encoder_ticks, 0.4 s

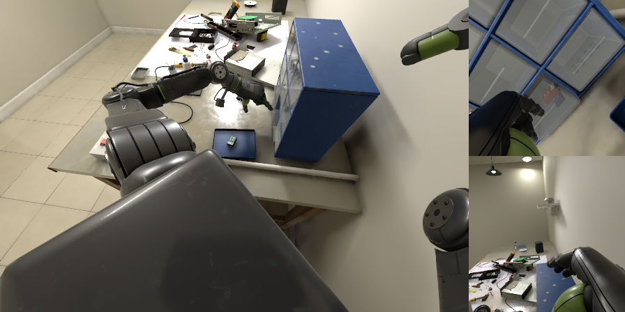R joints 80 -16 -16 128 46 -115 76, 292 92 1243, 1 81 -59, 87 29 41, 96, tips 15 -12 123, 21 106 124, 4 106 125, -13 107 122, -28 104 102. L joints -16 70 14 103 104 -45 -59, 449 407 813, 37 -5 -93, -62 73 -28, 62, tips 15 5 124, 14 -101 125, 6 -44 74, -10 -40 66, -21 -39 60. Torso joints 318. Camera 61 58 1271, 32 42 -85, 80 -60 0
2963,1864,1866,3502,2567,735,2912,96,15,-12,123,21,106,124,4,106,125,-13,107,122,-28,104,102,1869,2841,2206,3216,3228,1534,1373,62,15,5,124,14,-101,125,6,-44,74,-10,-40,66,-21,-39,60,318

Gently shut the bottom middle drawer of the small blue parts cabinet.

2962,1864,1865,3502,2567,736,2912,96,15,-12,123,21,106,124,4,106,125,-13,107,122,-28,104,102,1954,2862,2100,3212,3215,1566,1403,61,15,5,124,16,-97,125,6,-44,74,-10,-40,66,-21,-39,59,318
